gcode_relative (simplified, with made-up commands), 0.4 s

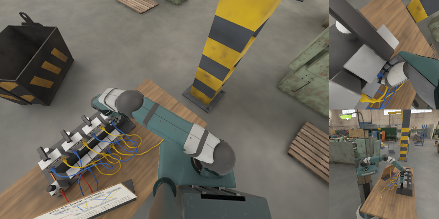R 293 554 995, -49 29 -82, 54 -63 -55, 8, tips 14 33 125, 21 57 125, 4 56 126. Base. Head 3 63. Camera 3 176 1812, 45 2 -89, 5 -100 0

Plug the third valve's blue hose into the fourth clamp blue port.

G91 G1 X1.9 Y-0.1 Z0.6 A-0.6 B0.6 C1.5 S0.0
